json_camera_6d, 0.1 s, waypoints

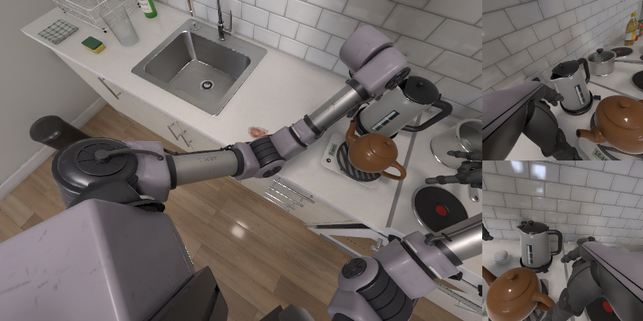R 541 20 463, -28 -3 96, 80 -56 22, 70, tips 15 -12 123, 26 103 125, 5 43 74, -11 40 66, -27 38 59. L 383 -175 545, 16 55 82, -80 56 -22, 96, tips 15 12 123, 26 -106 124, 5 -106 125, -16 -106 122, -39 -99 105. Base. Camera 1576, 0 -36 -93
{"right": {"position": [0.541, 0.020, 0.463], "rotation": [-0.534, -0.826, -0.180, 0.798, -0.563, 0.215], "gripper": 0.070, "thumb": [0.015, -0.012, 0.123], "index": [0.026, 0.103, 0.125], "middle": [0.005, 0.043, 0.074], "ring": [-0.011, 0.040, 0.066], "little": [-0.027, 0.038, 0.059]}, "left": {"position": [0.383, -0.175, 0.545], "rotation": [0.578, 0.624, -0.526, -0.800, 0.559, -0.217], "gripper": 0.096, "thumb": [0.015, 0.012, 0.123], "index": [0.026, -0.106, 0.124], "middle": [0.005, -0.106, 0.125], "ring": [-0.016, -0.106, 0.122], "little": [-0.039, -0.099, 0.105]}, "base": [0.000, 0.000, 0.000]}

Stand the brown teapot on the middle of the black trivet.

{"done": true}
